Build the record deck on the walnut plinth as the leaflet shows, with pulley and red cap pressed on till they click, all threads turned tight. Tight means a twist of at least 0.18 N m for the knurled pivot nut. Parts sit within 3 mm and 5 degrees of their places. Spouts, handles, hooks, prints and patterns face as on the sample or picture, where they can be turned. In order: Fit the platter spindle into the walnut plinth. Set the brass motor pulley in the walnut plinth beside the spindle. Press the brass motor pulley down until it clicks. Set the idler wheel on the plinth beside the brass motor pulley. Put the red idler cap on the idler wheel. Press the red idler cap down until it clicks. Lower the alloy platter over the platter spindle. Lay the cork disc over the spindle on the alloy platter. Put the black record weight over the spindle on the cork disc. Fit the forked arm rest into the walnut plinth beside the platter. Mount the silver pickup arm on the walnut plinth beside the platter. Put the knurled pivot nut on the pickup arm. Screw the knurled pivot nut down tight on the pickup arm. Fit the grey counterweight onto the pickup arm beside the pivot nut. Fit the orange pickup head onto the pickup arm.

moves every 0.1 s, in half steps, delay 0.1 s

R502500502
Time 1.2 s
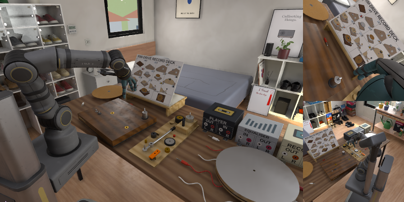C526 R473585458500600500536500593080t513490603i518589604m503590605e399533394

B499496495
B498487482
B495474464
B493461448
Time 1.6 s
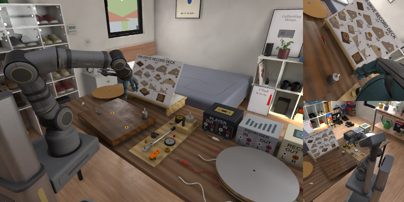C526 R477585454500600500539500592080t513490603i518589604m503590605e400533393

B491453436
B490449430
B489450430
B490454437
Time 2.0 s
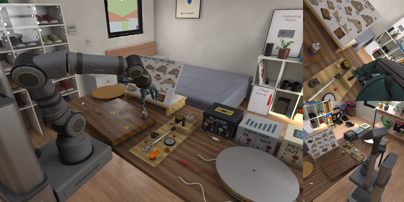C526 R501585427500600500554500584080t513490603i518589604m503590605e413533383

B492463449
B495474465
B498488483
hold
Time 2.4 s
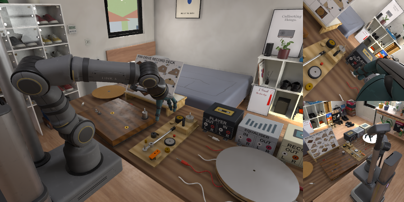C526 R515585405500600500565500576080t513490603i518589604m503590605e423533371

hold
hold
hold
R510508516t500502501i500498501m500498500
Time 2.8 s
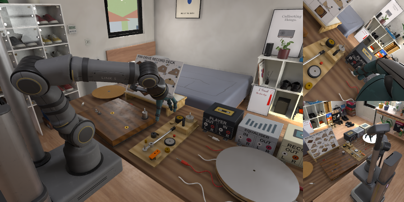C526 R515585405500600500565500576080t513490603i518589604m503590605e423533370

R519518535t500507501i500493501m500492500
R538536570500498500500t500511501i500489501m500488500
R555552599500496500500t500507500i500489500m500489500
R567564623500496500500t500505500i500496500m500495500
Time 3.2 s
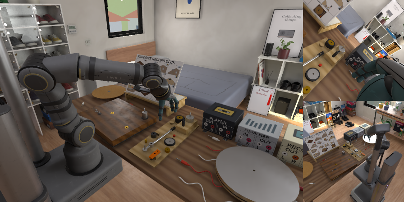C526 R518588412500600500565500576069t513498605i518580606m503581605e426532373

R571570636500496500500t500501500i500501500m500499500
R575570640500496498500t500512501i500494501m500496500
R577572642t500503500i500498500m500498500
R579574643501496496500t500512500i500493500m500496500
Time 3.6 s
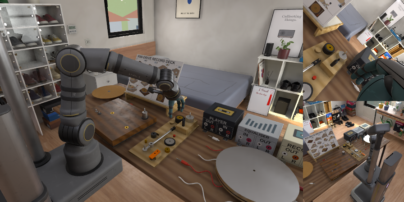C526 R530599433499600500563501578058t513505605i518575606m503576605e441529396

R579578643500496498500t500497499i500502499m500501500
R577580642502496500500m500501500
R577580642502496500500t500494500
R575578640502496498500i500501500
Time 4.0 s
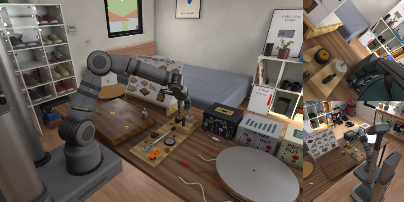C526 R542612457500600499561501579058t513505604i518575605m503575605e453539423

R573576636502496498500
R562576618502496498500
R547574594
R530562557
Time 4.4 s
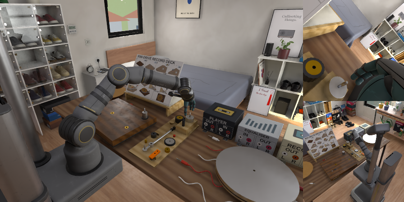C526 R554624478500600499559501581060t513503605i518576605m503576605e467556434

R516544529
R507524509
hold
hold
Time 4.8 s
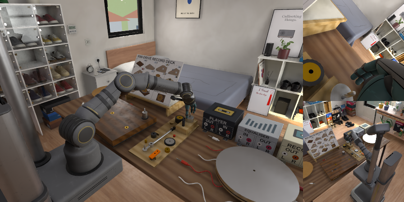C526 R556632484500600500559500581060t513503605i518576605m503576605e472565437

hold
R500500500
hold
R500506500i500499500
R500516498t500510500i500493500m500496500
R500526498t500501500i500498500m500498500
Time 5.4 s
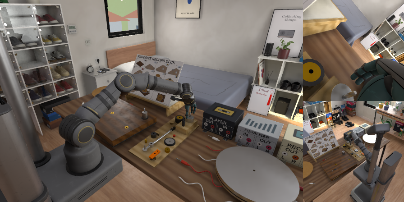C526 R557632484500600500559500581060t513503605i518575605m503576605e472565437

R500530498t500509500i500494500m500496500
R500526498t500497500i500502500m500501500
Rm500501500
Rm500501500
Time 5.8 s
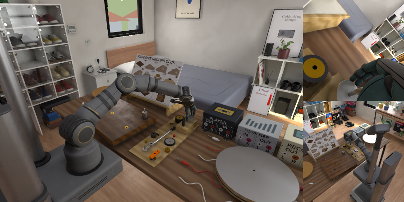C526 R556637483500600500559500581050t513509605i518570605m504573605e472566437

hold
hold
Rt500501500i500497500m500497500
Rt500503500i500495500m500495500
R500498500i500495500m500495500
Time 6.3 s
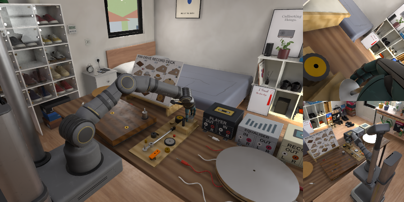C526 R556637483500600500559500581054t513505605i518572605m504572605e473567437

Rt500503500i500495500m500495500
Rt500503500i500495500m500495500
Rt500503500i500495500m500495500
Rt500503500i500501500m500495500
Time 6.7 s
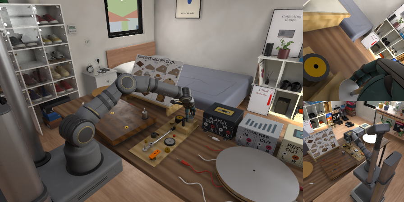C526 R556637483500600500559500581045t513509605i518566605m504566605e473567437

Rt500502500i500498500m500499500
Rt500510499i500493499m500497499
Rt501518497i500487498m500494498
R500498498t501520497i499487498m500493498
R500490498t501521496i499485497m500491498
R500478500t501521496m500490498e493496503
R500456500e492488501
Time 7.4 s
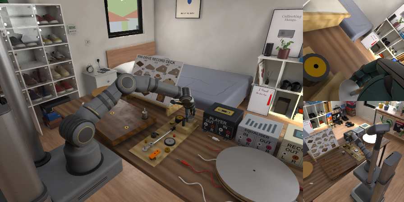C526 R556637483500600500559500581041t513511605i518564605m503565605e473567437

R498438500500498500500e488482498
R496424499e486474496
R486422500500494500500
R457426506500486502500
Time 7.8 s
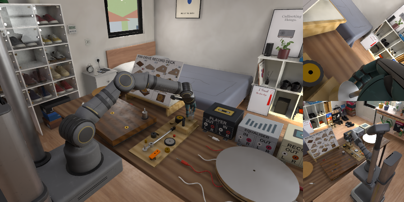C526 R556629483500600500558500581040t513511605i518563605m503564605e471564437

R423438513500476502500
R381450523500464500500
R351462527500454500500
R332466530500446500500e411422471
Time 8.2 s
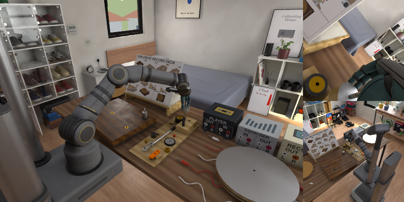C526 R546618485500600500549500587040t513511605i518563605m503564606e464555435

R324470531500444502500
R324470531500444502500
R324472531500444502500
R324474531500444500500
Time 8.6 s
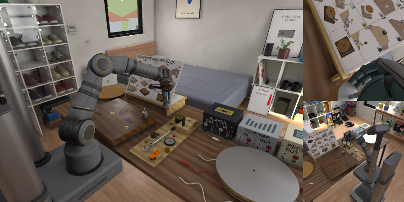C526 R518613490500600500521500598040t513511605i518563605m503564606e450542430

R324482531500444500500
R323496533500444502500
R324510531500444502500
R326520532498444502500
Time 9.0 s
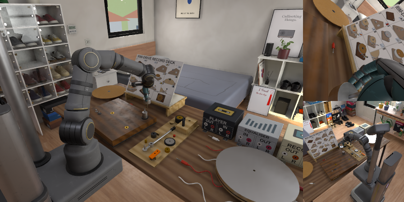C526 R489610496501600501489499599040t513511605i518563605m503564606e441535421

R326526532500444500500e468494497
R328530532500444500500e469500508
R332532530500446502500e469506516
R355538526500454502500e475510523
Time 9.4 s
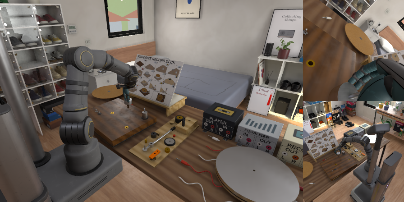C526 R460614501500600500458500591040t513511605i518563605m503564606e435533419

R384542520500464502500
R428542512500478500500
R463536505500488500500
R488522502
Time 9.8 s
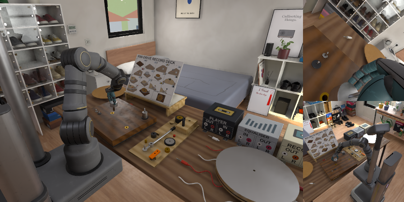C526 R438621505500600500438500579040t513511605i518563605m503564606e432535423

hold
hold
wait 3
R502496498t500522496m501490497
R504496499
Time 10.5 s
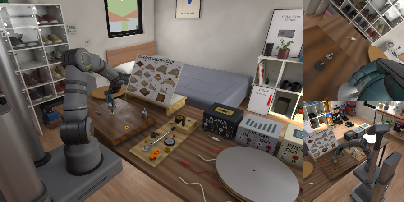C526 R437624505500600500437500578040t513511605i518563605m503564606e431536425

hold
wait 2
R500498498
R498498498502500498500
R497498495505500497500
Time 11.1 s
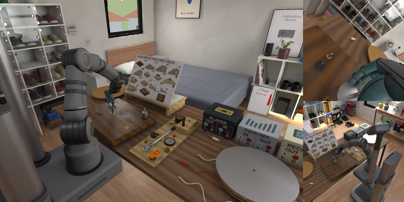C526 R437624505500600500437500578040t512511605i518563605m503564605e431536425

R495496495507500493500
R495498495507500493500
R495502495507498495500
R498506498
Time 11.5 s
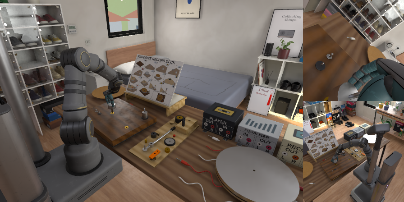C526 R436623505503600503437500578040t512511605i518563605m503564605e431535423

R500510498
R502512498
R502514498
R502514500
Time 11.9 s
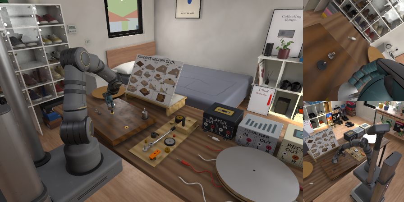C526 R436625505504600505436499577040t512511605i518563605m503564605e431535423

R502512500
R502512500
R500512500
R500512500
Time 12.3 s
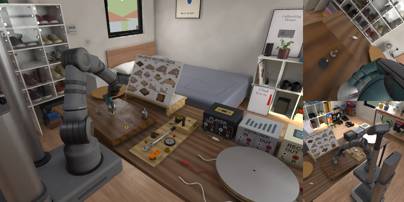C526 R436628505504600505436499577040t512511605i518563605m503564605e431536424

R500512498
R502512498
R502512498
R502512500
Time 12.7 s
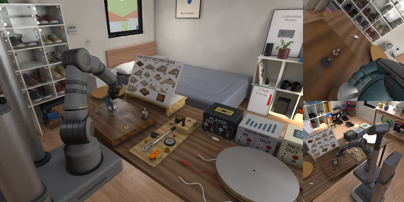C526 R436630505504600505436499577040t512511605i518563605m503564605e431536425

R502514500
R502512500
R502508498
hold
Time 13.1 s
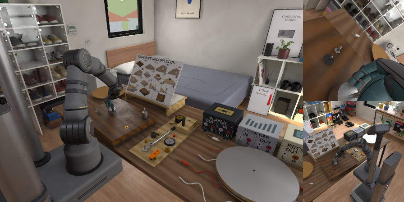C526 R436632505504600505436499577040t512511605i518563605m503564605e432537427

R500500498
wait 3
Rt500516498i499491498m501492498
Rt500506500i500497500m500497500
Rt500499500i500501500m500501500
R502498500t500499500
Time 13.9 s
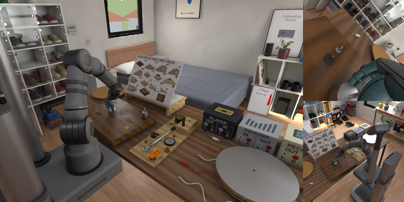C526 R436633505504600505436499577043t512509605i518564605m503565606e432537427

R502492500t500499500i500502500m500502500
R502484500t500498500i500502500m500503500
R502478498t500495500i500508500m500507500
R502478498i500509500m500507500
R502484498t500498500i500507500
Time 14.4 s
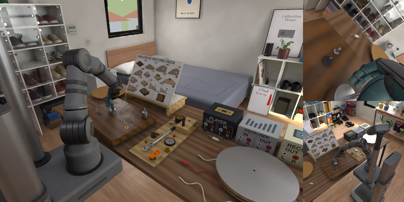C526 R436631505504600505436499577051t512505605i518569605m503570606e432537426

hold
hold
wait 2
R502492500t501504500i500495500m501494500
R502482498500502500500t501510500i500489500m501489500
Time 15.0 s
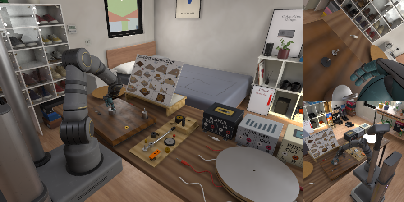C526 R436629505504600505436499577056t512504605i518573605m503574606e432536425

R512464490500504500500t500511500i500488500m500488500
R524454475500506500500t500510500i500490500m500494500
R550456451498512502500t500508500m500494500
R574470424498518502500t500503500i500497500
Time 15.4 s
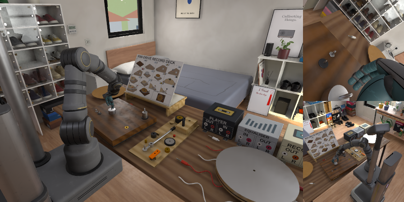C526 R437625503504600505438499578035t513514605i518562605m503562606e432534421

R595492402497526504500i500499500m500499500
R605512390497528504500t500505499i500496499m500497499
R612528383495530503500t500502500i500499500m500499500
R614534381495530503500m500499500
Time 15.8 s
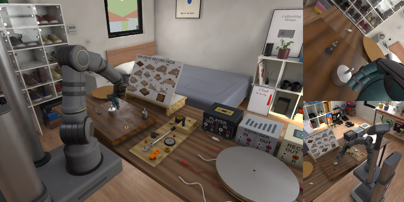C526 R450622489503600504448499585028t513518605i518558605m504559606e435530410

R614538381496530501500i500502500
R612538381498530502500i500501500
R612542383498528502500
R610548384497528504500e528510530
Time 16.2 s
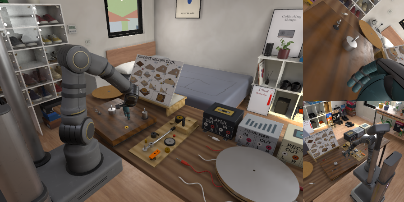C526 R469628470502600502463499593026t513520605i518558605m504558606e438529405

R602558393497526504500e538520556
R590564406498524502500e549528570
R569560429498518502500
R548548450498514500500
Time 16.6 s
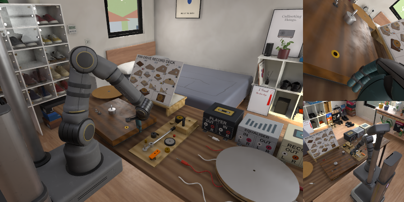C526 R486637451500600501478499598026t513520605i518559605m504558606e444532412

R526530473
hold
hold
hold
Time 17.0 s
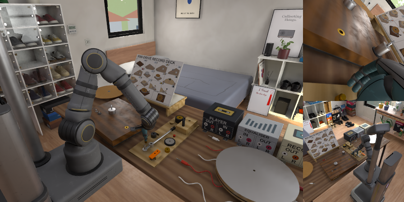C526 R492643445500600500484500599026t513520605i518559605m504558606e450536418

hold
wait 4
R500514500t500504499i500499500m500499499
R500526500t501510498i500495499m500497499
R502536500t500504500i500499500m500499500
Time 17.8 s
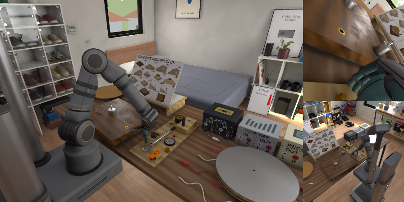C526 R492644445500600500484500599024t513521604i518558605m504558605e450536418

R502532502t501508498i500495499m500497499
R502522500t499496501i500501501m500500501
R500510500
Rm500501501
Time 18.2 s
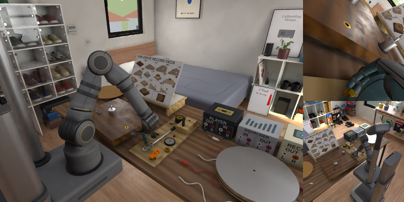C526 R492649445500600500484500599017t513526604i518555605m504556605e453539422

hold
Rt500499500
hold
Rt500506500i500494500m500494500
R502500500
Ri500493500m500494500
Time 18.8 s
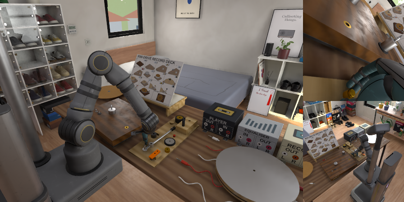C526 R492649445500600500484500599017t513525605i518554606m504554606e454539422

Rt500505500i500493500m500494500
Rt500505500i500493500m500494500
Rt500500499i500492499m500494499
Rt500505498i500495498m500498498
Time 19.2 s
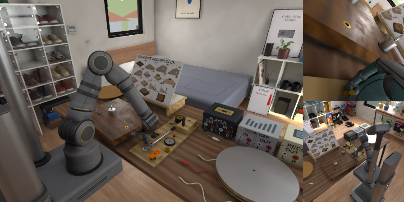C526 R492649445500600500484500599007t513528605i518548607m503548606e454539422

Rt501511496i499494497m500498498
Rt502518494i499493496m500498498
Rm500497498
R500494500t501512496
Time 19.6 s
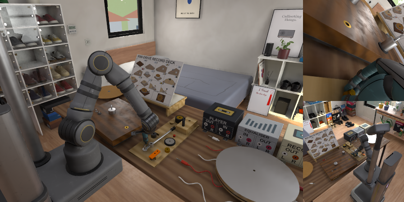C526 R492649445500600500484500599005t513530604i518547606m503548605e454539422

R500486502t501509497i499493497
R491470509500496500500
R475450521500492500500i499493498
R450434539500484502500m501497499
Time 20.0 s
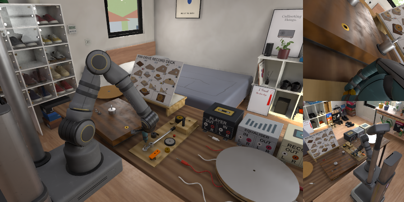C526 R491646446500600500483500599005t513530604i518547605m503548605e452538421

R423424560500478502500
R400430577500470502500
R384446588500466500500
R375464595500462500500t501511497i500492497
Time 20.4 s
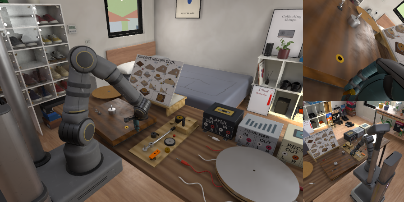C526 R479635456500600500470500596006t513530604i518548606m504548605e443531410

R370478601500460500500m500496498
R368484602502460500500i499491496
R368486602502460502500t501513496m500495498
R366488602502460502500t502514495i499491496
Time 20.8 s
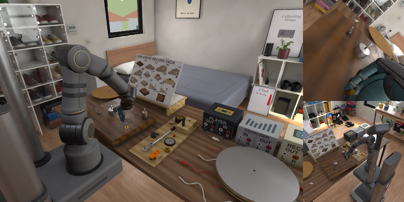C526 R457631472501600499450501587005t512529605i518547605m504548605e438530407

R366488602500460502500e470516556
R366488602502460500500e465520564
R368488602502460500500i499491497
R379496594502464502500
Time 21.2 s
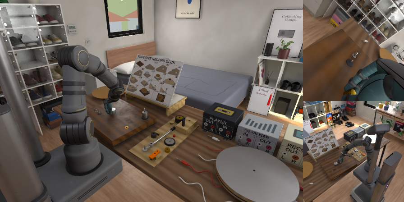C526 R435629489501600499431501573005t513530604i518547605m503548605e433532415

R398506578500468502500
R427516556500478502500
R457520534502486502500
R482518516
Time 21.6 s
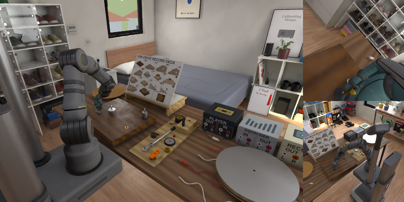C526 R418630502500600499420501560005t513530604i518548606m503548605e428537426

R495512505502498500500
hold
hold
hold
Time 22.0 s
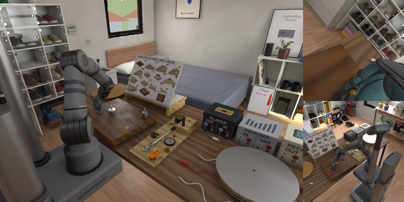C526 R417632503500600500419500558005t513530604i518548606m503548605e427538429

hold
hold
R504498499
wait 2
R505498497501500504500
R505498495507500509500
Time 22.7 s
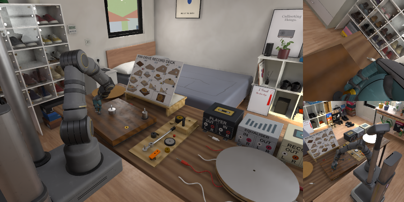C526 R417632503500600500419500559005t513530604i518548606m503548605e427538429

R505500493508500511500
R505504495
R504508499
R502512500
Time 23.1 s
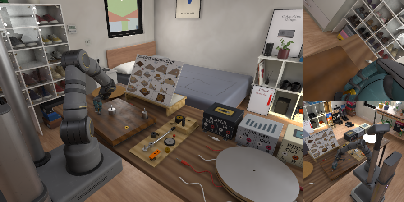C526 R417632502495600504419494558005t513530604i518548606m503548605e429538428

R502512500
R502512498
R502512498
R502514498
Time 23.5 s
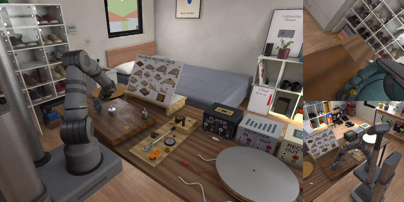C526 R417634502495600504419494558005t513530604i518548606m503548605e429539429

hold
R502506498
hold
hold
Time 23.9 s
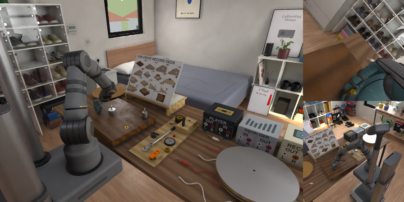C526 R417636502495600504419494558005t513531604i518548606m503548606e429539430

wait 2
Rt500506498i499495498m500497499
R502498498500498500500t500499500i500499500m500499500
Ri500501500m500501500
R502496498500500500500t500498500i500501500m500502500
